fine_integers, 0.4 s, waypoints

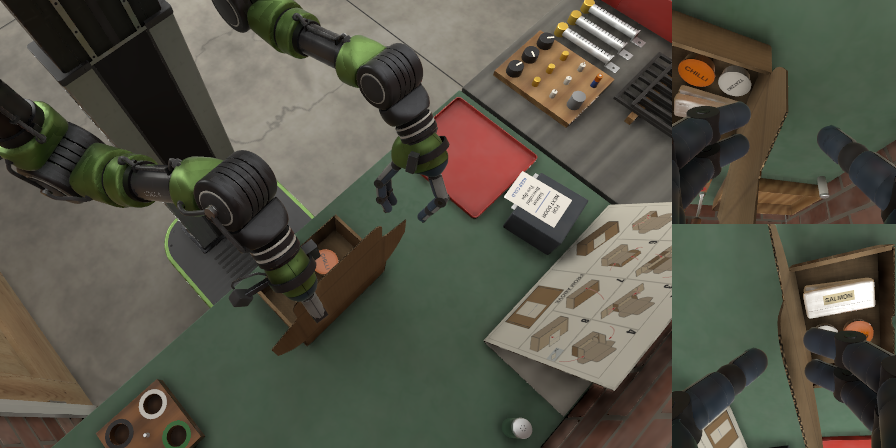R 521 -68 266, 13 0 -99, -98 12 -13, 23, tips 0 -20 145, 12 21 146, -12 21 146. L 514 173 213, 22 -37 -90, 94 33 9, 43, tips 0 31 145, 12 -30 147, -12 -30 147. Base. Camera 702 -137 989, -30 24 -92, 69 72 -4
52121,-6794,26635,-20143,22744,-1354,2326,0,-1955,14538,1152,2099,14622,-1151,2064,14620,51413,17290,21336,15912,22055,-2470,4338,0,3059,14531,1152,-2974,14686,-1152,-3004,14654,0,0,0

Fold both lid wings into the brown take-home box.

52175,-6794,26406,-20108,22696,-1418,1017,0,-1159,14539,1152,1474,14623,-1152,1439,14621,51443,17268,21349,15910,22054,-2473,3879,0,2925,14581,1151,-2763,14668,-1152,-2803,14654,0,2,1
